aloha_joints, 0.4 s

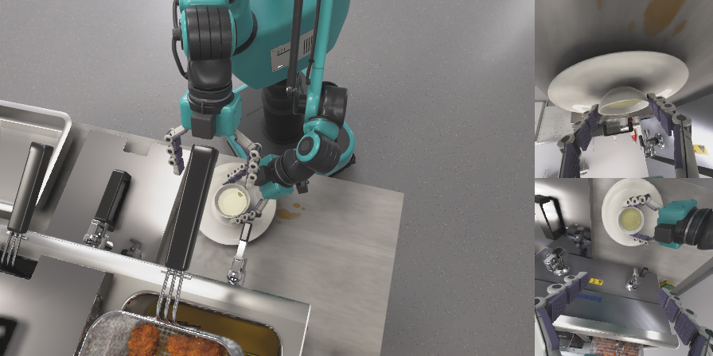R joints 22 -11 114 -12 62 24, 436 -389 259, 37 -34 -87, 68 73 0, 116. L joints -40 54 144 46 74 -75, 416 -376 36, -23 -71 -67, 95 -31 0, 83. Torso joints 221. Camera 703 -396 911, -31 12 -94, 51 86 -6
[-0.699, 0.950, 2.520, 0.803, 1.288, -1.307, 0.72, 0.376, -0.185, 1.992, -0.207, 1.082, 0.427, 1.00, 0.221]

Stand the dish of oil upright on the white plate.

[-0.699, 0.952, 2.520, 0.803, 1.288, -1.306, 0.93, 0.376, -0.185, 1.991, -0.207, 1.082, 0.427, 1.00, 0.221]
